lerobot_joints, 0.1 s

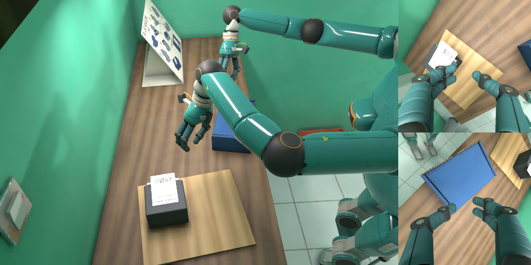R joints 91 38 -39 46 92 -98 -43, 624 -125 168, -10 48 -87, 35 83 42, 30, tips 0 -24 145, 12 23 146, -12 22 146. L joints 103 59 -71 81 81 -93 109, 614 257 200, 23 17 -96, -39 -89 -25, 28, tips 0 23 145, 12 -22 146, -12 -23 146. Torso joints 452. Base. Camera 284 902 907, 31 -67 -68, -93 -37 -6
{"right_j1.pos": 90.9, "right_j2.pos": 37.5, "right_j3.pos": -39.2, "right_j4.pos": 46.3, "right_j5.pos": 92.3, "right_j6.pos": -98.1, "right_j7.pos": -43.5, "right_grip.pos": 24, "right_thumb_x.pos": 0.0, "right_thumb_y.pos": -24.4, "right_thumb_z.pos": 145.4, "right_index_x.pos": 11.5, "right_index_y.pos": 22.7, "right_index_z.pos": 146.5, "right_middle_x.pos": -11.5, "right_middle_y.pos": 22.4, "right_middle_z.pos": 146.2, "left_j1.pos": 102.6, "left_j2.pos": 59.3, "left_j3.pos": -70.9, "left_j4.pos": 80.6, "left_j5.pos": 81.0, "left_j6.pos": -92.6, "left_j7.pos": 108.6, "left_grip.pos": 23, "left_thumb_x.pos": 0.0, "left_thumb_y.pos": 22.8, "left_thumb_z.pos": 144.6, "left_index_x.pos": 11.5, "left_index_y.pos": -22.5, "left_index_z.pos": 146.1, "left_middle_x.pos": -11.5, "left_middle_y.pos": -23.1, "left_middle_z.pos": 146.4, "t1.pos": 452.2, "forward.pos": 0.0, "left.pos": 0.0, "turn_left.pos": 0.0}

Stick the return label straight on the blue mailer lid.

{"right_j1.pos": 90.9, "right_j2.pos": 37.5, "right_j3.pos": -39.2, "right_j4.pos": 46.2, "right_j5.pos": 92.3, "right_j6.pos": -98.1, "right_j7.pos": -43.6, "right_grip.pos": 24, "right_thumb_x.pos": 0.0, "right_thumb_y.pos": -24.4, "right_thumb_z.pos": 144.9, "right_index_x.pos": 11.5, "right_index_y.pos": 22.8, "right_index_z.pos": 146.5, "right_middle_x.pos": -11.5, "right_middle_y.pos": 22.3, "right_middle_z.pos": 146.3, "left_j1.pos": 104.7, "left_j2.pos": 47.8, "left_j3.pos": -77.5, "left_j4.pos": 68.7, "left_j5.pos": 68.1, "left_j6.pos": -96.0, "left_j7.pos": 126.2, "left_grip.pos": 23, "left_thumb_x.pos": 0.0, "left_thumb_y.pos": 23.9, "left_thumb_z.pos": 145.3, "left_index_x.pos": 11.5, "left_index_y.pos": -22.8, "left_index_z.pos": 146.8, "left_middle_x.pos": -11.5, "left_middle_y.pos": -22.5, "left_middle_z.pos": 147.1, "t1.pos": 452.2, "forward.pos": 0.1, "left.pos": -0.1, "turn_left.pos": 0.0}
